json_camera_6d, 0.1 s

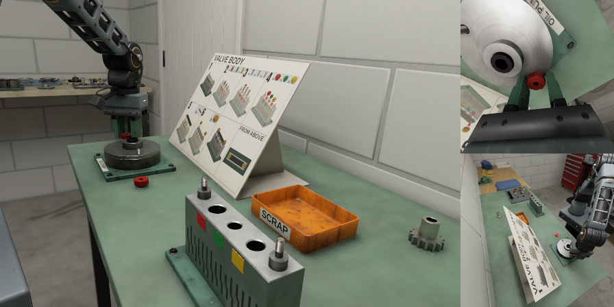R -262 -52 828, -4 95 32, -99 -9 14, 33. Camera 297, 4 -94 -33
{"arm": {"position": [-0.262, -0.052, 0.828], "rotation": [-0.159, 0.313, -0.936, -0.986, -0.087, 0.139], "gripper": 0.033}}

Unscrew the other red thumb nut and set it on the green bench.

{"arm": {"position": [-0.258, -0.051, 0.827], "rotation": [-0.634, 0.224, -0.740, -0.772, -0.233, 0.591], "gripper": 0.033}}
